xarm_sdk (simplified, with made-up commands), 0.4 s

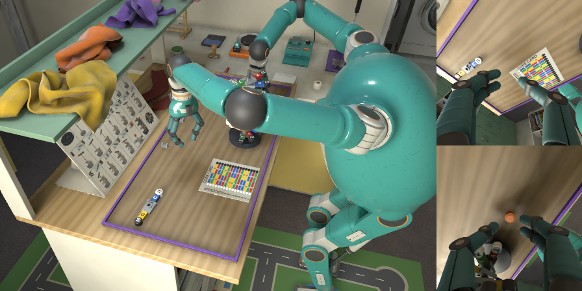R 418 -163 67, 0 0 -100, -89 -45 0, 35, tips 0 -26 146, 12 25 147, -12 25 147. L 548 230 176, -5 10 -99, -68 -74 -4, 29, tips 0 24 145, 12 -22 146, -12 -22 146. Base. Camera 185 1049 930, 23 -72 -66, -95 -30 0
right.set_servo_cartesian([418.1, -162.9, 67.1, -180.0, 0.0, -63.3])
right.set_gripper_position(234)
right.move_thumb(0.0, -26.5, 145.6)
right.move_index(11.5, 25.4, 146.7)
right.move_middle(-11.5, 25.4, 146.6)
left.set_servo_cartesian([548.0, 230.2, 175.6, -177.9, 5.9, -42.3])
left.set_gripper_position(197)
left.move_thumb(0.0, 23.9, 145.3)
left.move_index(11.5, -22.4, 146.5)
left.move_middle(-11.5, -22.3, 146.2)
base.move(0.0, 0.0, 0.0)

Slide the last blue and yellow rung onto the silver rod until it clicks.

right.set_servo_cartesian([417.9, -163.1, 66.6, -180.0, 0.0, -63.3])
right.set_gripper_position(233)
right.move_thumb(0.0, -26.8, 145.6)
right.move_middle(-11.5, 25.4, 146.5)
left.set_servo_cartesian([591.3, 314.5, 99.7, -177.2, 4.9, -79.1])
left.set_gripper_position(199)
left.move_thumb(0.0, 24.5, 145.7)
left.move_index(11.5, -22.2, 146.4)
left.move_middle(-11.5, -21.5, 146.3)
base.move(-0.1, 0.0, 0.0)
